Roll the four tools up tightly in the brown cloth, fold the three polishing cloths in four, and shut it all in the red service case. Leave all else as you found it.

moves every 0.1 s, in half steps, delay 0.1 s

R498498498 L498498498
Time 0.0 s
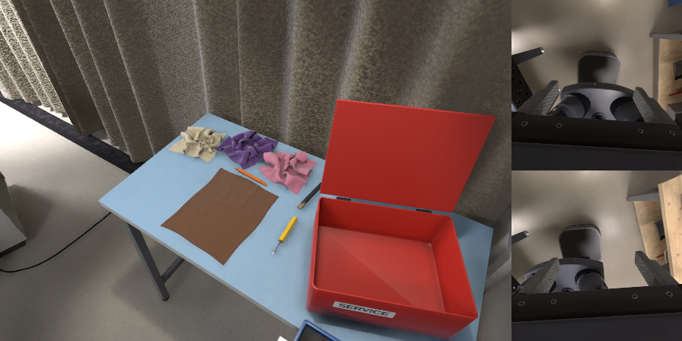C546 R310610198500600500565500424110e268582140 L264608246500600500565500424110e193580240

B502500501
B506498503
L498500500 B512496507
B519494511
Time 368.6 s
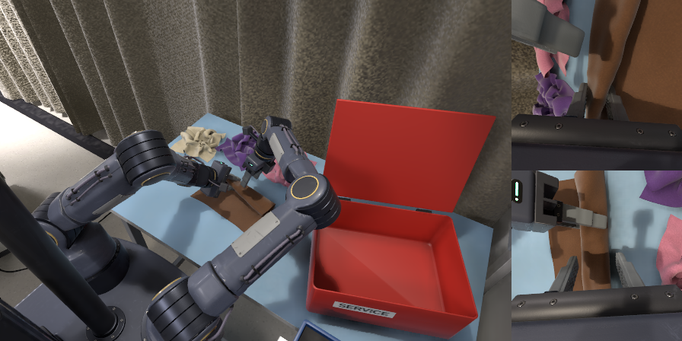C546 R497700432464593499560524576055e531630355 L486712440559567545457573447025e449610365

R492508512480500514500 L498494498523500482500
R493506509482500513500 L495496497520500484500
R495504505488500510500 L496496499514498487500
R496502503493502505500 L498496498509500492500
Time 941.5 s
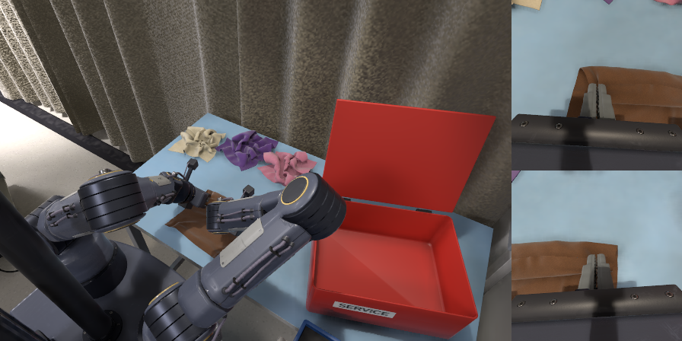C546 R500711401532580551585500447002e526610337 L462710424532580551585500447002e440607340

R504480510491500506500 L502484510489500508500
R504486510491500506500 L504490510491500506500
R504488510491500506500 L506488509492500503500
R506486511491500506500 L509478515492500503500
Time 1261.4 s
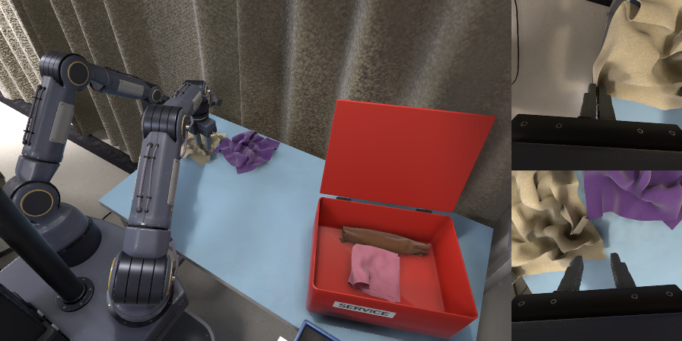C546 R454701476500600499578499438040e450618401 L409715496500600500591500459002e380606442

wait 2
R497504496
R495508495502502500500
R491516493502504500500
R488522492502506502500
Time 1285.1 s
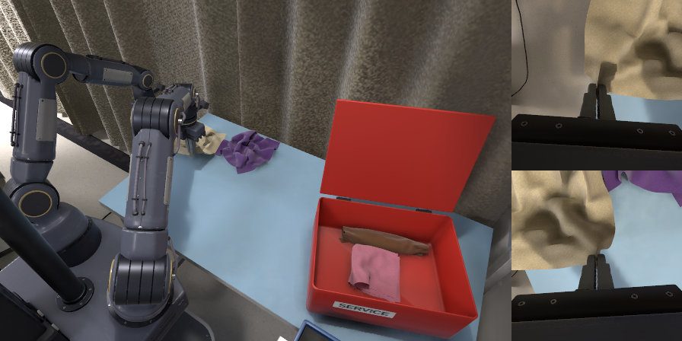C546 R445695465498600497585500448002e448608393 L406695488498600497585500448002e371595433

R491442471494502503500 L494442475494502503500
R493440469 L495440472496502503500
R494438468496500503500 L496438468496502503500
R496436464496500503500 L496436466496502503500
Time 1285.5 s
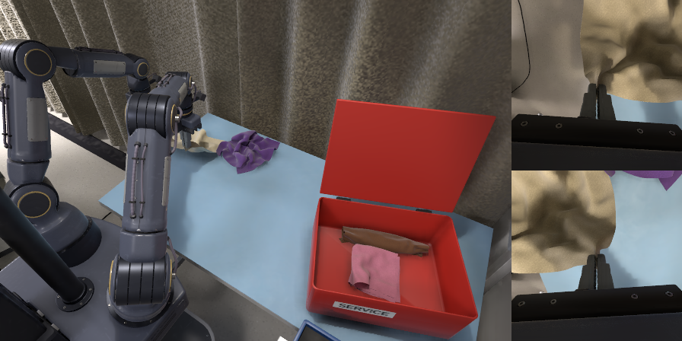C546 R443683459496600494585500447002e448601387 L405682483496600494585500447002e367591427

R496436464494500503500 L496434466496500503500
R497432462 L498432464496500503500
R499432460496500503500 L497432462494500503500
R499434460496500503500 L497434460494500503500
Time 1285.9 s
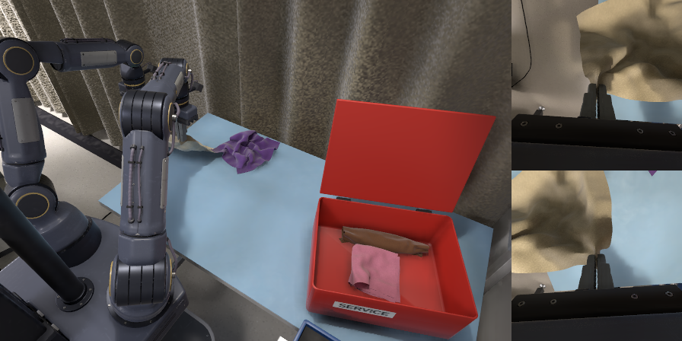C546 R442670452495599491585500447002e449595380 L404669476494599491585500447002e362587421

R501438459494500503500 L501438457496500503500
R502438455 L502440453496500503500
R507448448 L508448450
R512452443498500500500 L511452445
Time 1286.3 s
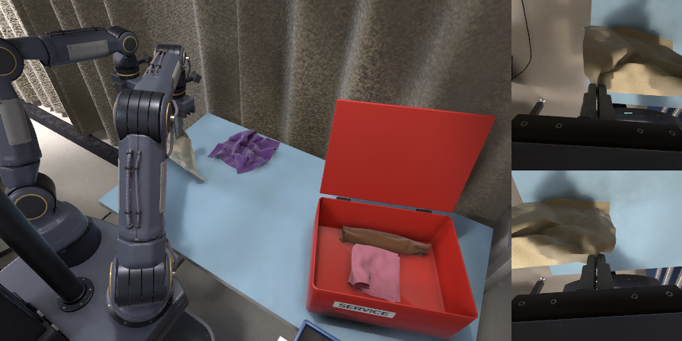C546 R443658443493599489585500447002e451590371 L404657468493599489585500447002e358585415

R518460438 L516460438
R519464436 L519464436
R521470433 L521468435
R523472433 L521472433
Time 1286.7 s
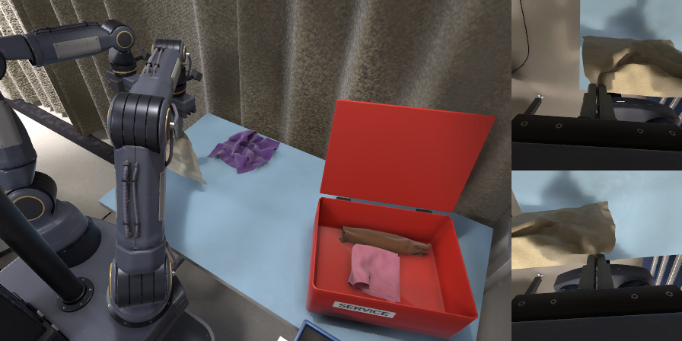C546 R447650430493599489584500446002e454585359 L408649455493599489585500447002e354583410

R521474433 L521476433
R521478433 L519480434
R519484436 L517484436
R518490438 L518490438
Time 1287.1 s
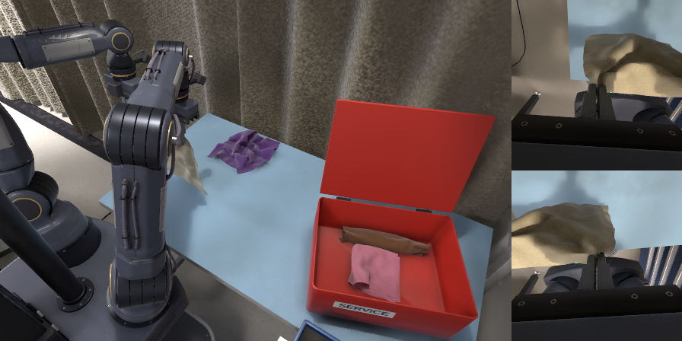C546 R451646417493599488584500446002e458582346 L412645442493599489585500447002e350582406

R516494438 L516494438
R512498443502500500500 L514498443
R512498451 L512498451502500500500
R510498462 L510498462
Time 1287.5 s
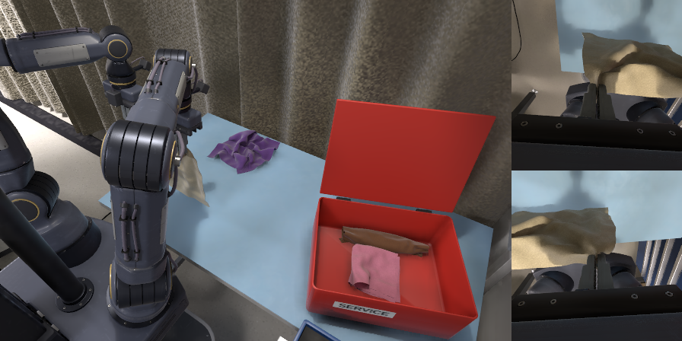C546 R454645406493599490584500446002e461581334 L415645431493599489585501447002e349582404

R507498472500500498500 L507498472
R503500483 L505500483500502498500
R500500490 L500500490
hold
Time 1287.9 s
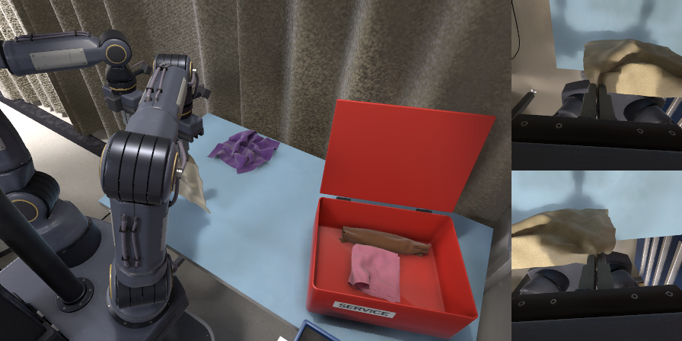C546 R456646402494599489584499446002e462581330 L417645427493599490584500446002e348581404

hold
hold
hold
hold
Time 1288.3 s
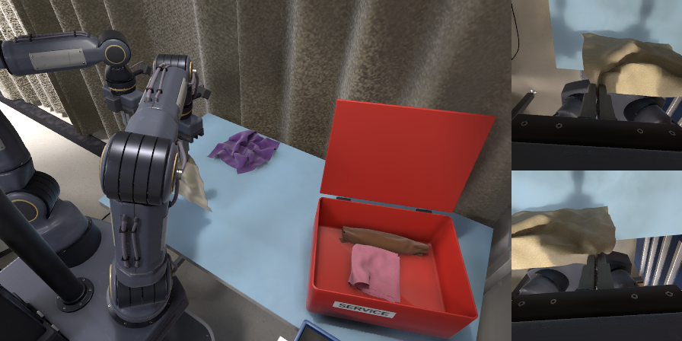C546 R456646402494599489584499446002e462581330 L417645427494599490584500446002e348581404

R498498498
R496498499
hold
L498500498
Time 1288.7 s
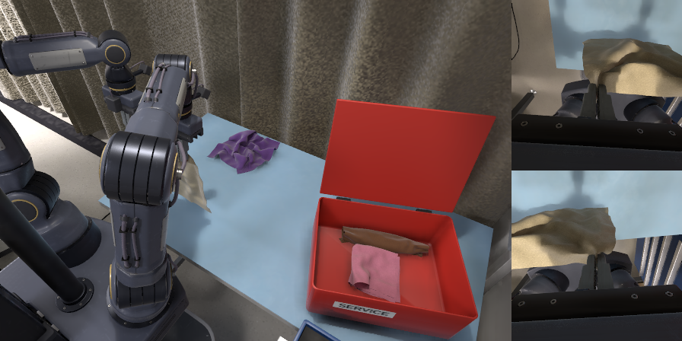C546 R455645402494599489584499446002e462581330 L416645427494599490584500446002e348581404

hold
hold
hold
hold
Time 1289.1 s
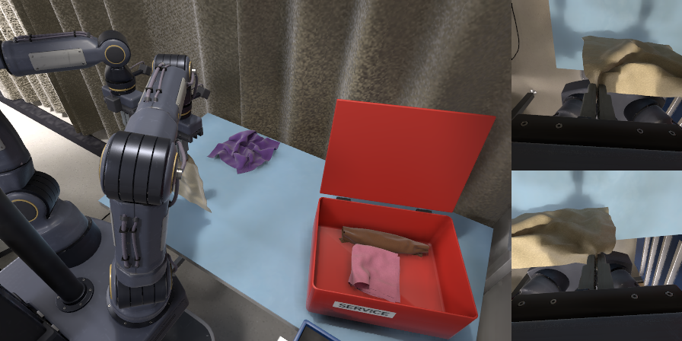C546 R455645402494599489584499446002e462581330 L416645427494599490584500446002e348582404

hold
hold
hold
hold
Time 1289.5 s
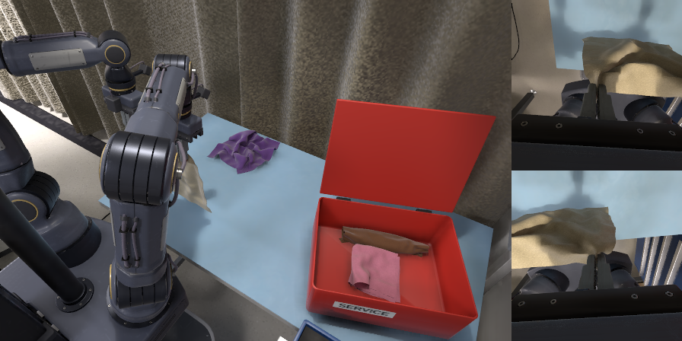C546 R455645402494599489584499446002e462581330 L416645427494599490584500446002e348582404

hold
hold
hold
hold
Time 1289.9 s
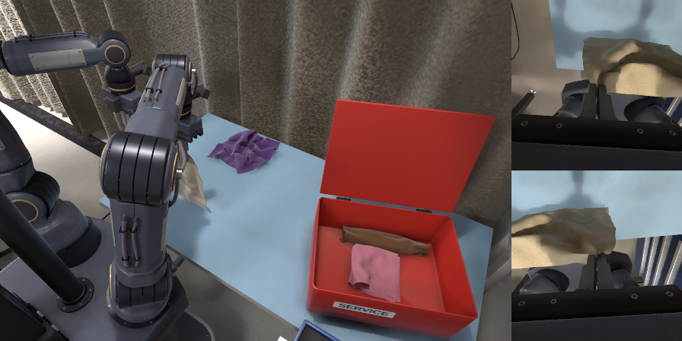C546 R455645402494599489584499446002e462581330 L416645427494599490584500446002e348581404

hold
hold
hold
R500498498
R502498498 L498498498
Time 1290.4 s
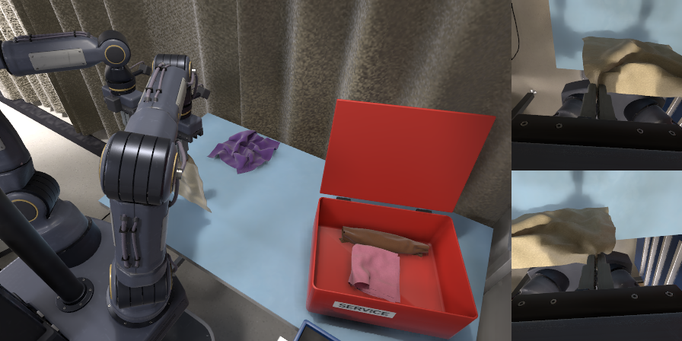C546 R455645402494599489584499446002e462581330 L416645427494599490584500446002e348581404

L496498499
R501498496 L496498501
R501498496 L496500501
hold
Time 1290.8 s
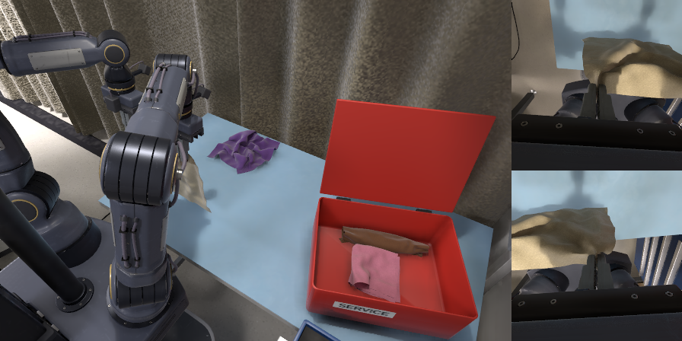C546 R456645402494599489584499446002e462581330 L416645427494599490584500446002e347582404

R504498497 L496498499
L496498499
R501498496 L496498501
R501498496 L496500501
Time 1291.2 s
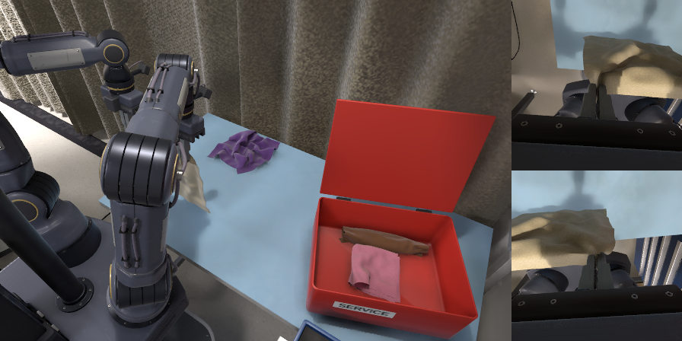C546 R456645402494599489584499446002e463581330 L415645428494599490584500446002e347582404

R501498496500498502500
R502498498 L496498499
R503498495 L496498499
L494498501
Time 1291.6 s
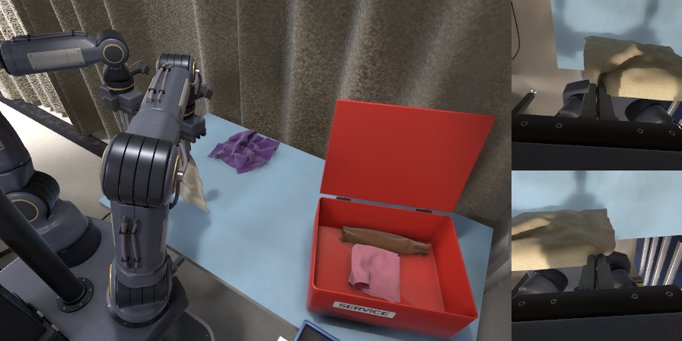C546 R457645401493599489585501447002e463581329 L415645428494599490584500446002e346582404

R498498498 L500498498
hold
hold
L498500498
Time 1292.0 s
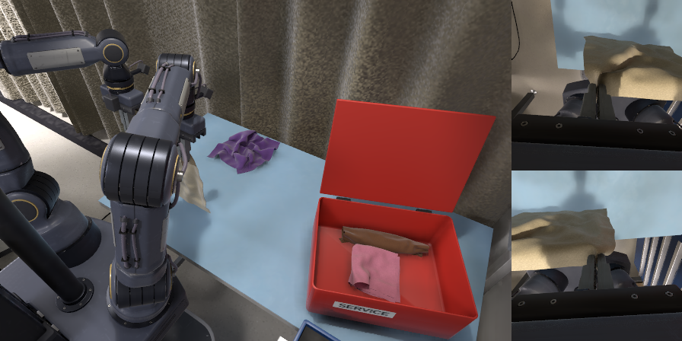C546 R457645402493599489585500447002e463581329 L415645428494599490584500446002e347582404

hold
hold
R500500498
hold
hold
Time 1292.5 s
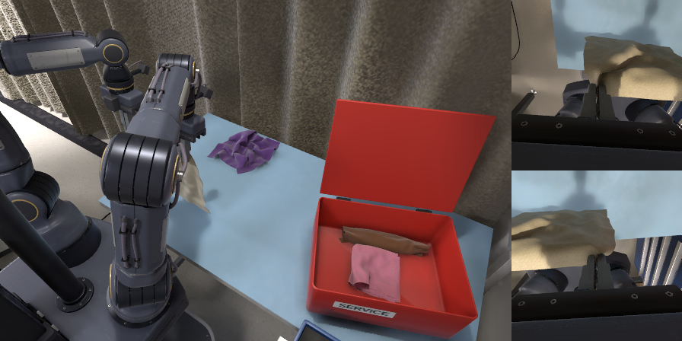C546 R457645402493599489585500447002e463581329 L415645428494599490584500446002e347582404

hold
hold
R497500492 L495502493
R494504487502500498500 L492504487
R486508480 L486508480
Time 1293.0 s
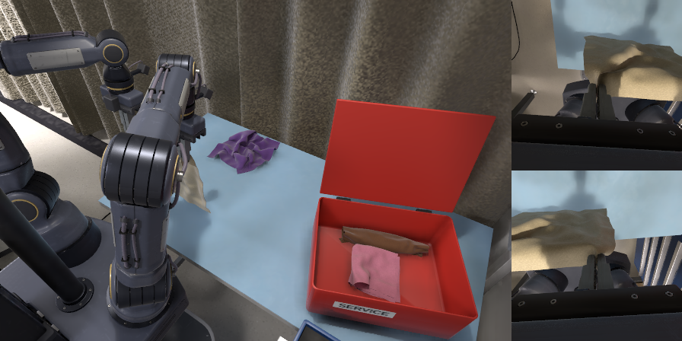C546 R456645401493599490585500447002e463581328 L415645427494599490584500446002e346582403

R483512473502500498500 L483510473502498500500
R480514469502500498500 L480514469
R480516467504500497500 L480516467504500499500
R481518471 L481518471
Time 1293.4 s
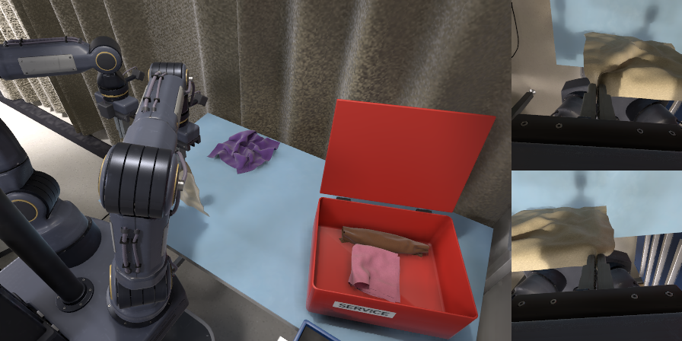C546 R454648396495599491585500447002e464582324 L412647423494599491585500447002e342582402

R483518474504500497500 L483518474504500497500
R486518478 L486518478
R486518480504500497500 L486518480504500497500
R489518482 L489518482
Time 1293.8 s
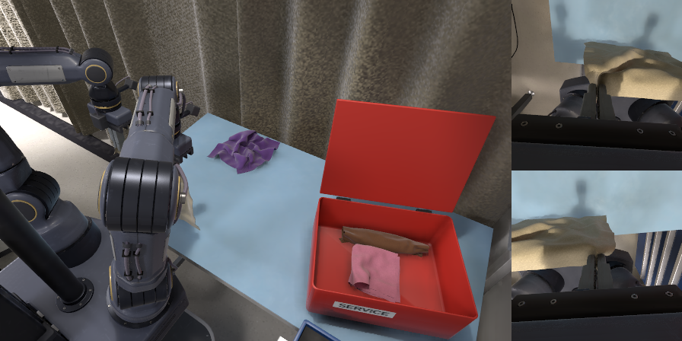C546 R450652391496600493584499447002e465583318 L408652417495600493585500447002e336583400

R489516484504500499500 L489516484504500497500
R494516489 L492516489
R497514494 L497514494
R503514504 L503514504
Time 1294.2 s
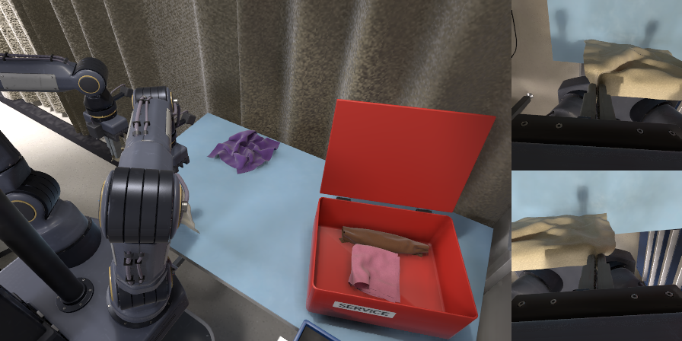C546 R448655388497600495584500446002e466583316 L407655415497600495585500447002e334584400

R508512511498500500500 L506512511498500502500
R511512516 L509512517
R511512516498500500500 L511512518498500502500
R511512516498500500500 L511512518498500500500
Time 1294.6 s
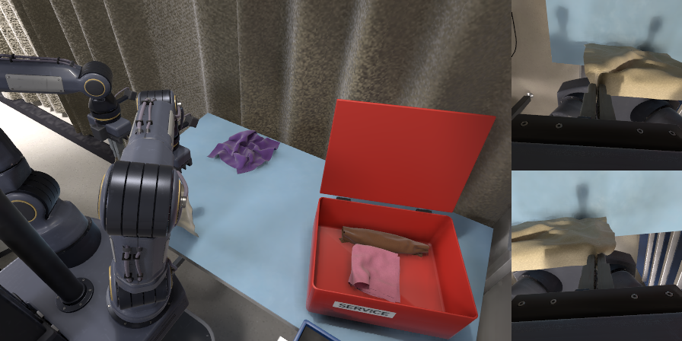C546 R450658391496600494584500446002e465583320 L408658417496600494585500447002e338583401

R511512518496498503500 L511512518498500500500
R511512518 L511512516498502500500
R511512518498500500500 L511512518496502503500
R513512518498500500500 L511512518496500503500
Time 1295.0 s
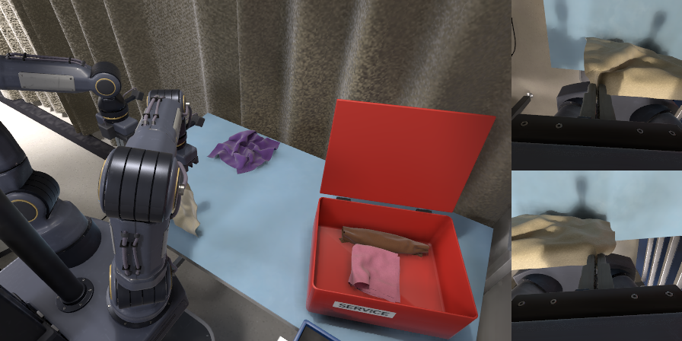C546 R452661395495600492585500447002e464582325 L411661421495600492585500447002e343582403

R513514518496500503500 L512514520
R512514520 L512516520498500502500
R512514520498500500500 L511516518
R508510513498500500500 L508510511498500500500
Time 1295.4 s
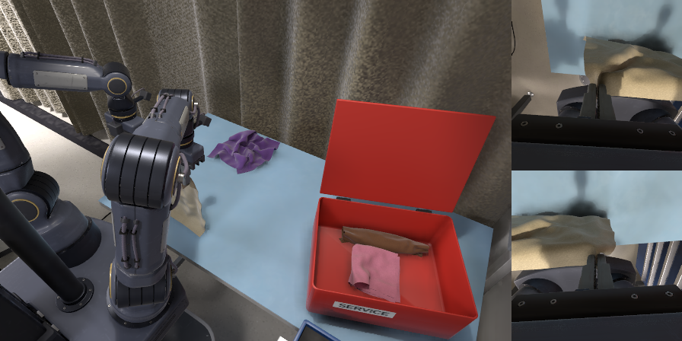C546 R455664399494599490585500447002e463581332 L414664425493599490585501447002e349582405

hold
L498498498500500500500
hold
hold
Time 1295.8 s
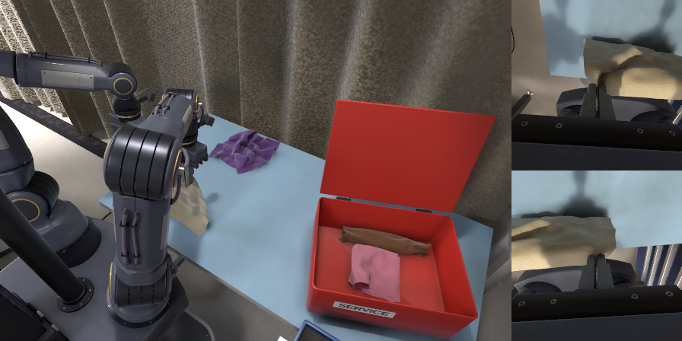C546 R456665400494599489585500447002e463581333 L414665426493599489585500447002e350582405

R505506505 L506506509498502502500
R511512514498500502500 L511514518
R514518522496500503500 L514518522496502503500
R514518522496500503500 L512518522
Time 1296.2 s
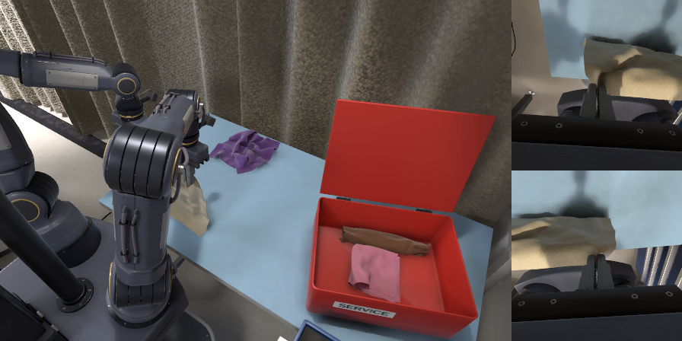C546 R458667403492599488585500447002e463582337 L416667429492599488584501446002e354582407

R514516520496500503500 L512518522498500500500
R514516520 L514518520498500500500
R514518522498500500500 L514518522498500502500
R514522522498500500500 L514520522498500502500
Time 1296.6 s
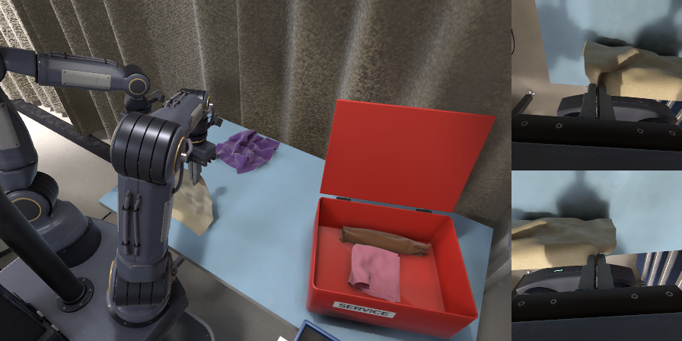C546 R461671407491599486584500446002e463582344 L419671434491599486584500446002e360583410

R514522524498500502500 L514520524498500502500
R516522524498500502500 L514522524496500503500
R516522524498500500500 L514522524
R514522522498500500500 L514522522
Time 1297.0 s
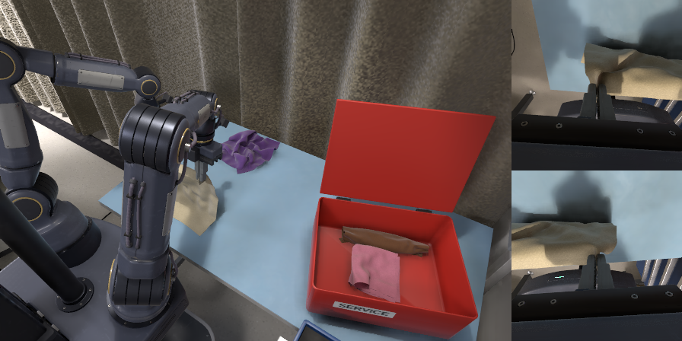C546 R464675413490598484584500446002e463584352 L422675439489598484584501446002e367585414

R514520522498500500500 L514522524498500500500
R514520524498500500500 L514522524
R516522524498498502500 L514522524498500500500
R514524524498498502500 L514522524498500502500
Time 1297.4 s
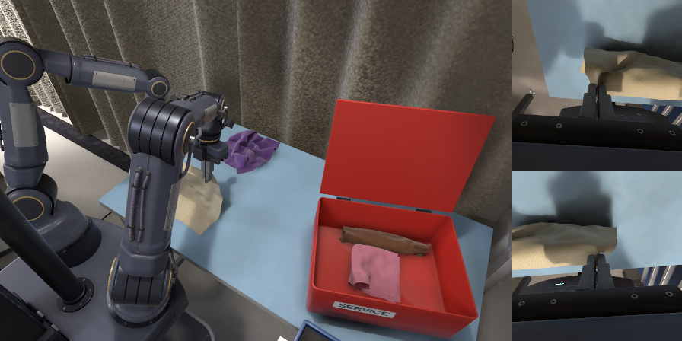C546 R467680418489598482584500446002e464587360 L425680444488598482584500446002e373588418

R516522522498500500500 L514522522
R514522524498500500500 L514522524
R516522524498500500500 L514522524498500500500
R514522524498500500500 L514522524
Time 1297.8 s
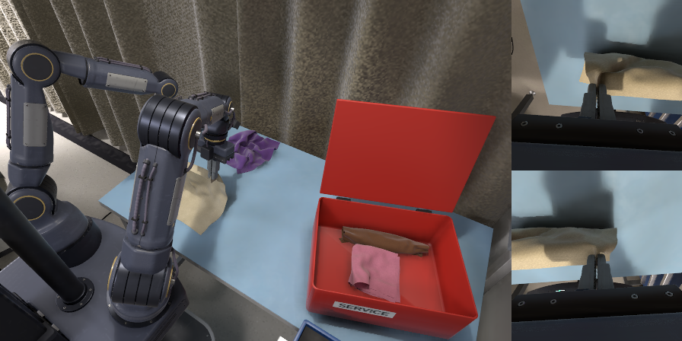C546 R470685423488597481585500447002e465591367 L429685449487597481584501447002e379591423

R514520522498500502500 L514522522498500502500
R514520522498500502500 L514522522
R514520520 L514518520498500500500
R511518516498500500500 L511516518
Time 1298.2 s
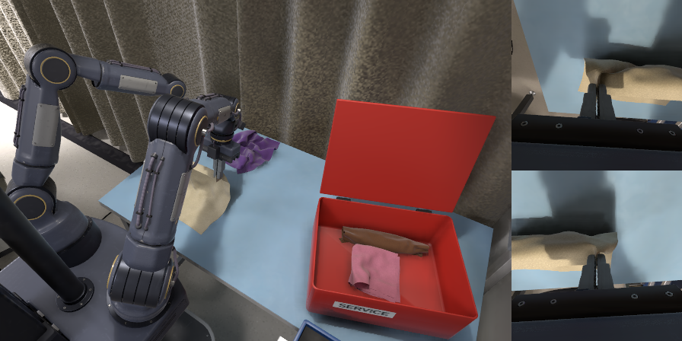C546 R473690428486597479585500447002e467595373 L432690454486597479585501447002e384595427

R508510513 L508512513
R505506507 L503506508
L500502502500500502500
hold
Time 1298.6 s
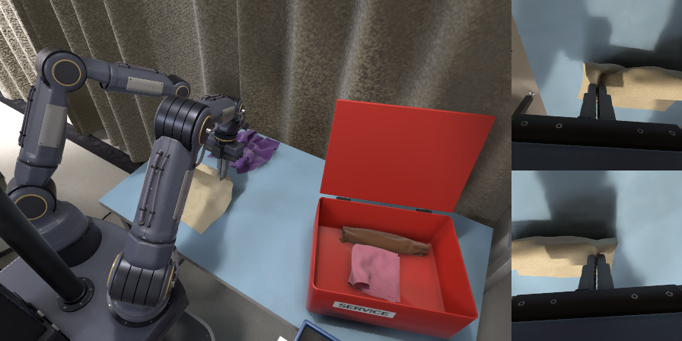C546 R475692431486597478584500446002e467597376 L433692457486597479585500447002e386597428

hold
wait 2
R497500496 L497498496
R495500493502500500500 L495500493502502498500
R492502487504500497500 L492502489
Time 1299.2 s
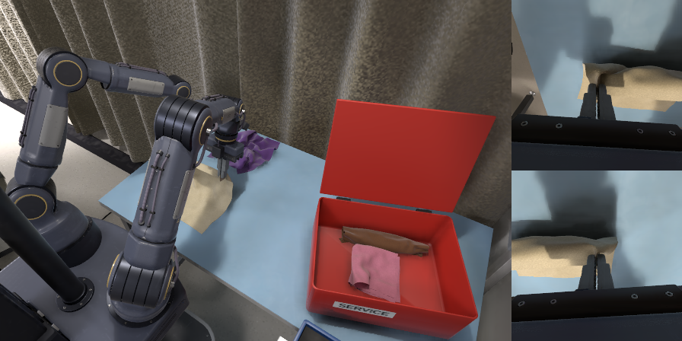C546 R475692430486597478584500446002e467597376 L433692457486597479585501447002e386597428

R489502484 L489502486504502497500
R484504478506502497500 L487504482506502497500
R482504477505502495500e484482480 L486504480507502495500
R481504475507502495500e484482478 L484504478507502495500
